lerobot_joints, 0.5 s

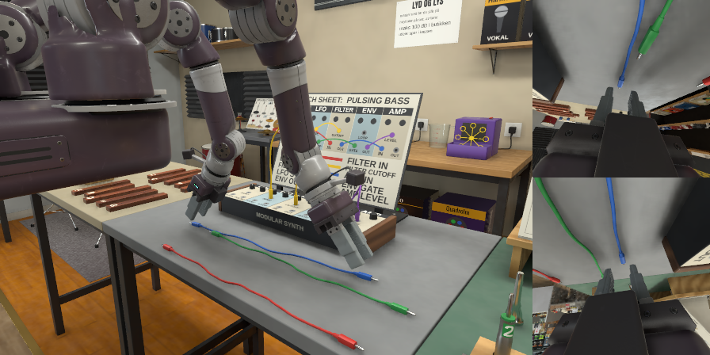R joints -4 50 55 58 -70 39 -27, 448 -293 45, 6 -59 -81, 99 10 -1, 31. L joints -23 57 40 68 -45 43 -20, 405 159 43, -7 55 -83, -99 -11 1, 29. Torso joints 828. Base. Camera -130 -599 363, 71 67 -25, 68 -73 -2
{"right_j1.pos": -4.2, "right_j2.pos": 50.2, "right_j3.pos": 55.4, "right_j4.pos": 58.0, "right_j5.pos": -70.0, "right_j6.pos": 38.8, "right_j7.pos": -27.2, "right_grip.pos": 33, "left_j1.pos": -22.9, "left_j2.pos": 57.1, "left_j3.pos": 40.1, "left_j4.pos": 68.1, "left_j5.pos": -45.0, "left_j6.pos": 42.6, "left_j7.pos": -20.1, "left_grip.pos": 31, "t1.pos": 827.9, "forward.pos": 0.0, "left.pos": 0.0, "turn_left.pos": 0.0}

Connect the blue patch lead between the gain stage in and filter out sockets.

{"right_j1.pos": -4.0, "right_j2.pos": 56.6, "right_j3.pos": 53.4, "right_j4.pos": 53.4, "right_j5.pos": -70.1, "right_j6.pos": 38.8, "right_j7.pos": -27.1, "right_grip.pos": 18, "left_j1.pos": -22.8, "left_j2.pos": 62.4, "left_j3.pos": 39.0, "left_j4.pos": 64.0, "left_j5.pos": -45.5, "left_j6.pos": 42.5, "left_j7.pos": -20.2, "left_grip.pos": 18, "t1.pos": 827.9, "forward.pos": 0.0, "left.pos": -0.1, "turn_left.pos": 0.0}
